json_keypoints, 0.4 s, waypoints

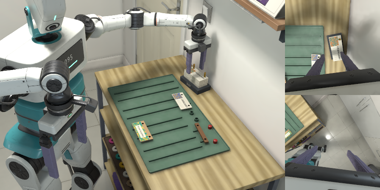R 372 -347 405, 0 0 -100, 0 -100 0, 128. L 444 620 120, 0 0 -100, 59 80 0, 68. Base. Camera 837 -898 1149, -32 72 -61, 91 41 0
{"right": {"points": [371.7, -347.3, 525.3, 371.7, -273.3, 405.3, 371.6, -421.3, 405.3]}, "left": {"points": [443.4, 619.3, 239.9, 469.9, 654.9, 120.1, 417.5, 584.1, 119.8]}, "base": [0.0, 0.0, 0.000]}

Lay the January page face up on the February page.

{"left": {"points": [434.1, 514.8, 200.3, 465.6, 545.3, 80.2, 402.6, 483.6, 80.4]}, "base": [0.1, 0.0, 0.000]}
